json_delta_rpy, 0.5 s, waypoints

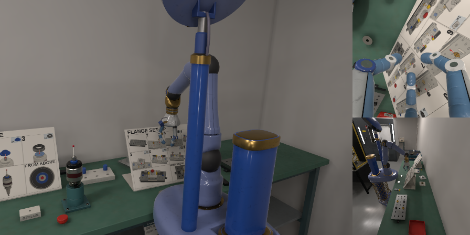R 412 -47 215, 4 1 -100, 100 -4 4, 38, tips 0 -27 146, 24 13 147, -24 13 147. Base. Camera -664 606 641, 82 -52 -23, -53 -85 5

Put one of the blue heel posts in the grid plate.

{"arm": {"position": {"x": 37.4, "y": 190.9, "z": 10.3}, "rotation": {"roll": 0.7, "pitch": -0.5, "yaw": 1.3}, "thumb": {"thumb_x": 0.0, "thumb_y": -0.1, "thumb_z": 0.0}, "index": {"index_x": 0.0, "index_y": -0.1, "index_z": 0.1}, "middle": {"middle_x": -0.1, "middle_y": 0.2, "middle_z": 0.2}}, "base": {"forward": 0.0, "left": -0.1, "turn_left": 0.0}}
